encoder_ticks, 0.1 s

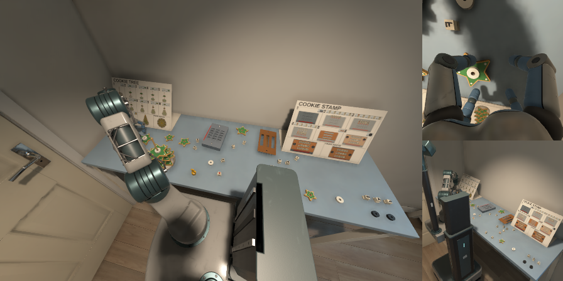R joints 25 19 42 79 0 60 -16, 547 -393 44, 0 0 -100, 88 -47 0, 95, tips 0 -57 157, 57 0 158, 0 57 157, -57 0 157. Torso joints 575. Base. Head -78 50. Camera -44 88 703, 13 -63 -77, -98 -21 0
2334,2259,2521,2943,2050,2728,1867,95,0,-57,157,57,0,158,0,57,157,-57,0,157,575,0,0,2048,1162,2616

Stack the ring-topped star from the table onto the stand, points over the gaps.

2334,2260,2525,2946,2050,2721,1868,95,0,-57,157,58,0,157,0,57,157,-58,0,157,575,0,0,2048,1162,2616
